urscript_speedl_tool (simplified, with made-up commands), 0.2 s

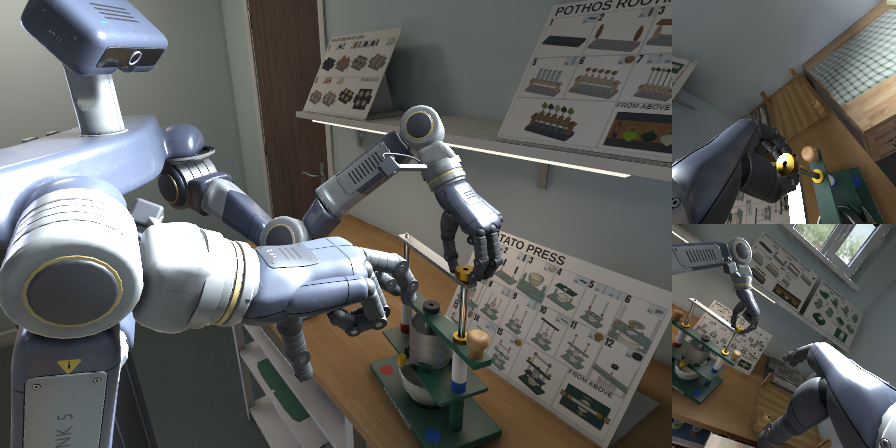R 2 235 330, 35 90 26, 81 -43 39, 96, tips 15 -12 123, 24 105 124, 7 106 126, -10 40 66, -21 39 60. L 188 323 596, 0 100 1, -58 -1 82, 25, tips 16 -28 125, 24 -68 125, 6 -67 125, -9 -40 58, -21 -40 53. Base. Camera 675, -2 37 93, 100 6 0

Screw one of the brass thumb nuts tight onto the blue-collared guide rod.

right: speedl(in_tool([0.000, 0.000, 0.000, 0.00, 0.00, 0.00]), a=5)
right: rq_move(0)
right: set_thumb([0.000, 0.000, 0.000])
right: set_index([0.000, 0.000, 0.000])
right: set_middle([0.000, 0.000, 0.000])
right: set_ring([0.000, 0.000, 0.000])
right: set_little([0.000, 0.000, 0.000])
left: speedl(in_tool([-0.001, -0.004, 0.001, 0.02, -0.03, 1.73]), a=5)
left: rq_move(230)
left: set_thumb([0.000, 0.016, 0.005])
left: set_index([0.003, -0.008, 0.000])
left: set_middle([0.000, -0.009, 0.000])
left: set_ring([0.000, 0.000, 0.000])
left: set_little([0.000, 0.000, 0.000])
set_base([0.000, 0.000, 0.00])
